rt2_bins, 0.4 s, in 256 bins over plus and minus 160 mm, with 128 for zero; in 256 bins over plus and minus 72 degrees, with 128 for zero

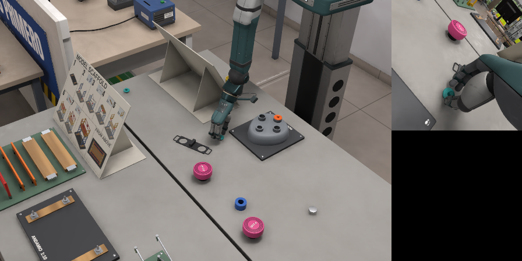R 544 191 27, 0 0 -100, 94 33 0, 21, tips 15 29 125, 24 65 125, 6 65 125. Base. Camera 1303 1375 1269, -36 -66 -66, -88 48 0

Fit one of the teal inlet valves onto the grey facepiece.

0 128 128 128 128 128 128 226 128 133 128 128 124 128 128 124 128 128 128 128
